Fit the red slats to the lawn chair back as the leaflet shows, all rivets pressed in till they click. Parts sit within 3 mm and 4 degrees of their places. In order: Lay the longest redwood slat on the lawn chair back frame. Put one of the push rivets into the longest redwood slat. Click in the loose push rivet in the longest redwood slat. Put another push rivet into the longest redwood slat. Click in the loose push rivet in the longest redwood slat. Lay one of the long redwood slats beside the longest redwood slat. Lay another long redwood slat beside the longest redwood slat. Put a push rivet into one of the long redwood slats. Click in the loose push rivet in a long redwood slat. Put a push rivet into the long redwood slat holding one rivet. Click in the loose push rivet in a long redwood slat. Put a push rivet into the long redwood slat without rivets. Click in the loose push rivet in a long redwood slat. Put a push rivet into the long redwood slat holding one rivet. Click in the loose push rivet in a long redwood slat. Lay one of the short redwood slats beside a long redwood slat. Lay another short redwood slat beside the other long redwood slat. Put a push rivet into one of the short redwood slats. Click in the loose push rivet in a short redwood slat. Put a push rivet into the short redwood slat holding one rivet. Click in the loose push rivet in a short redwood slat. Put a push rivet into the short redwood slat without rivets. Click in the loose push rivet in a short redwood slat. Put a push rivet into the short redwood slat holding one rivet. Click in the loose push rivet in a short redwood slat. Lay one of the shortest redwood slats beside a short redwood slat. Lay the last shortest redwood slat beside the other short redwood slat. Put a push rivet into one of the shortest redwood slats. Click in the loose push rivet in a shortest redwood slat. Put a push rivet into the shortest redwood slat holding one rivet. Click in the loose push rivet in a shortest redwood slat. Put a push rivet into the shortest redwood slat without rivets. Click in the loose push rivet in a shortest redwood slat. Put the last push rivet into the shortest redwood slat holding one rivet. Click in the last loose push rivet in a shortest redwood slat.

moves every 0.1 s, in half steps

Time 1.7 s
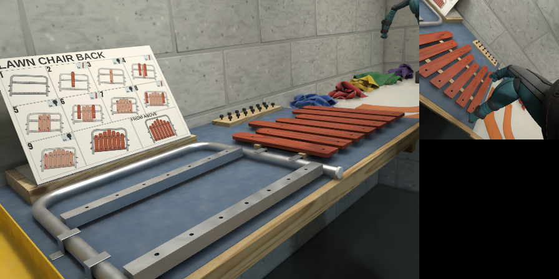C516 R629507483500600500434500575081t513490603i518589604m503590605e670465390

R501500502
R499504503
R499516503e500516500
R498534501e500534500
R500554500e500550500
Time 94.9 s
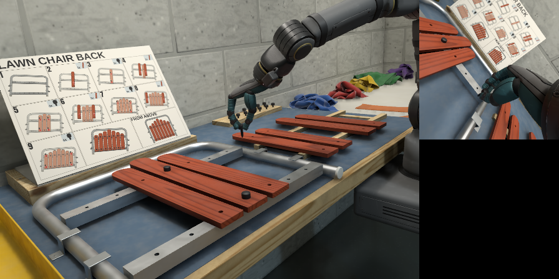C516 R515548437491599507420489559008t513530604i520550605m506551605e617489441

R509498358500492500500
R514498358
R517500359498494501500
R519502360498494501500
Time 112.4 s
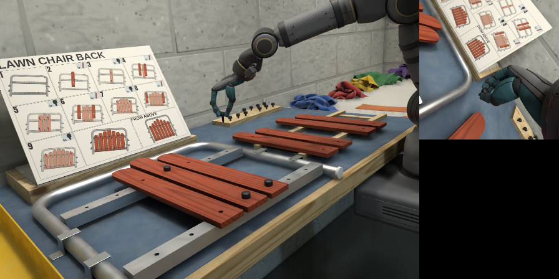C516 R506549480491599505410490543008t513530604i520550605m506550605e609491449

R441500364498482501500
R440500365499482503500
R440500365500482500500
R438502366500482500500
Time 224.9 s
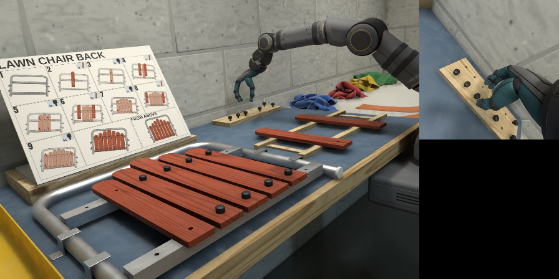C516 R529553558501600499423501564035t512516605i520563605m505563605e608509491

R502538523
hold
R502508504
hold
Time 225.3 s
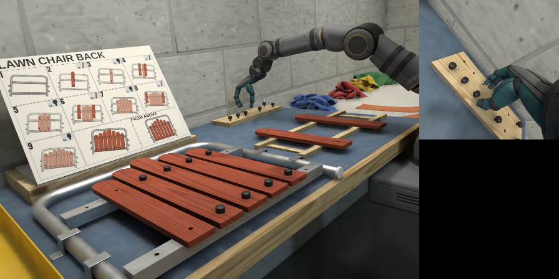C516 R530560562500600500423500564035t512516605i520563605m505563605e607511492

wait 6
R502500499
hold
hold
hold
R498510496500502500500t500504500i500498500m500498500
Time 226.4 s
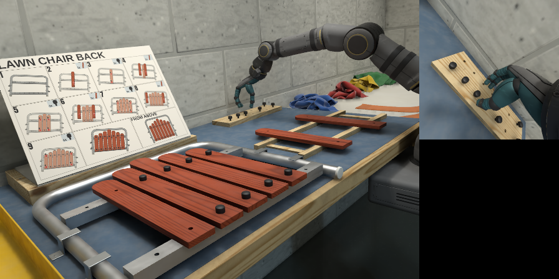C516 R530560562500600500423500564035t512516605i520563605m505563605e607510492

R498520492t500510500i500493500m500492500
R498530492t500513500i500489500m500488500
R499532494t500506500i500489500m500489500
R499524498t500505500i500495500m500495500
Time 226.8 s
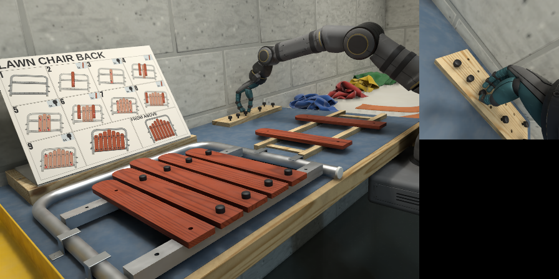C516 R529564561500600500424500565014t513526605i520553605m505553605e607510491

R500516500t500502499i500499500m500499500
Rt501507498i499499499m500498499
Rt501510497i499496499m500496498
Rt501508498
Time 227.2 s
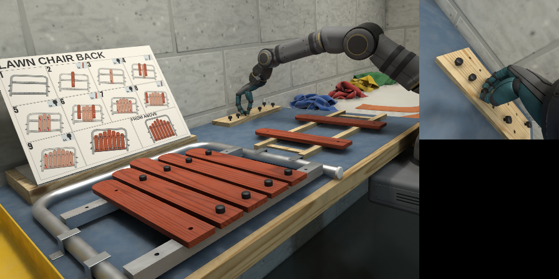C516 R529566561500600500424500565009t513530604i520551605m506551605e607510492

hold
Rt500506498
Rt500507498
hold
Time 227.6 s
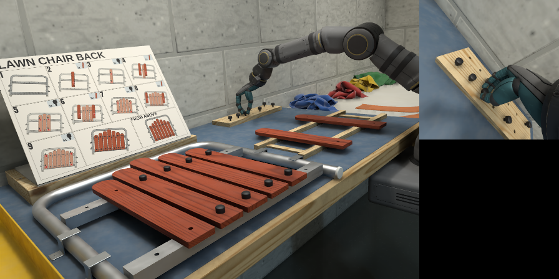C516 R529566561500600500424500565009t513530604i520551605m506551605e607510492

R501498502
R501488502
R501476502
R501456502
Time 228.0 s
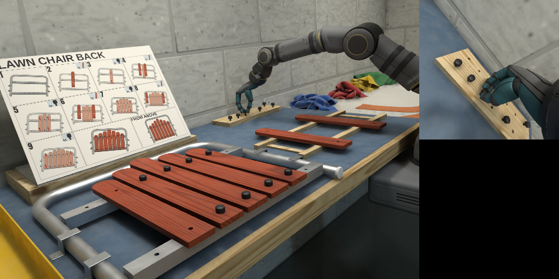C516 R529564561500600500424500565009t513530604i520551605m506551605e607510492

R500442500m499496499
R502426499t501508498
R502420499i499496499
R503436501i499495498m500495498
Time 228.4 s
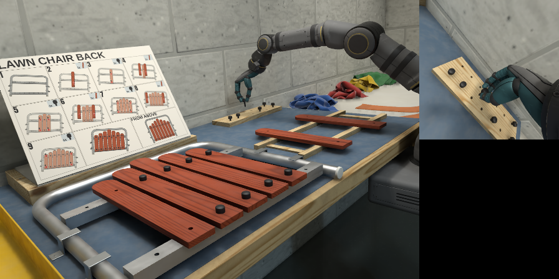C516 R529552561500600500424500565008t513530604i520551605m505550605e607510492

hold
hold
Rt500507498i500497499m500497499
hold
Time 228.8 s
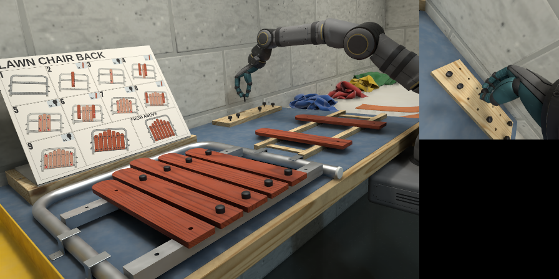C516 R529550561500600500424500565008t513530604i520551605m505550605e607510492

hold
R497496490
R495494476
R488492448
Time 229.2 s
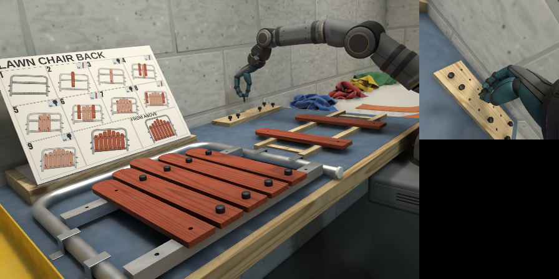C516 R529549559500600500424500565008t513530604i520551605m505550605e607509491

R482492420500498500500
R475494392
R472496373500496500500e511456421
R470498364500496500500e513460421
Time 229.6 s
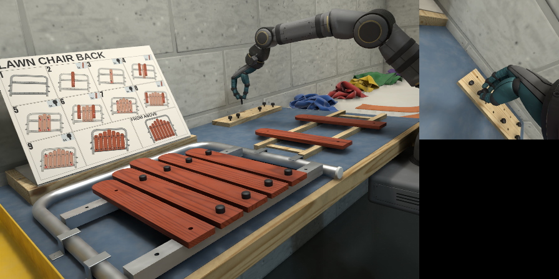C516 R524549542500600500423500564008t513530604i520551605m505550605e609503482

R469498357500496500500
R467498358499496498500
R467498358499496498500
R467500358499496498500
